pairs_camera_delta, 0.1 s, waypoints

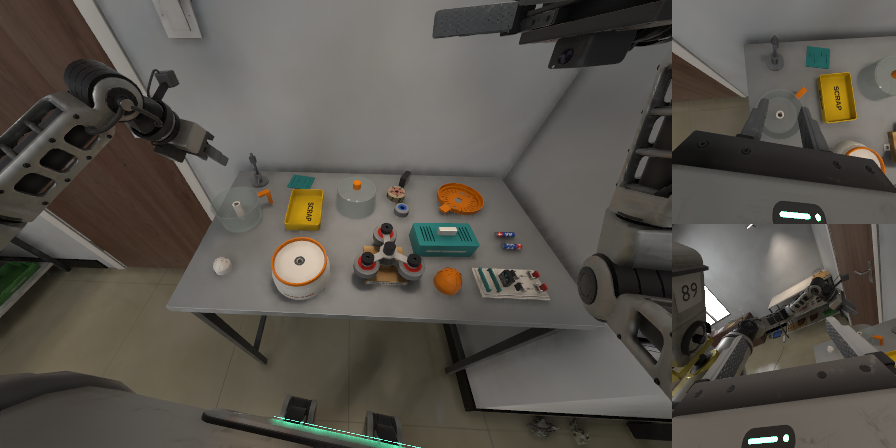R 111 -162 167, -100 10 1, -5 -54 84, 110. L -280 -152 508, 15 13 98, 94 29 -18, 42. Base. Head 9 49. Camera 1316, 0 -66 -75

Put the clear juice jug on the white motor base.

R: position x=+0 y=+0 z=+0 | L: position x=+4 y=+57 z=+83 rotation rx=-9.0 ry=+0.3 rz=+1.0 | base forward=+0 left=+0 turn_left=+0.0 | head pan=+0.4 tilt=-0.2
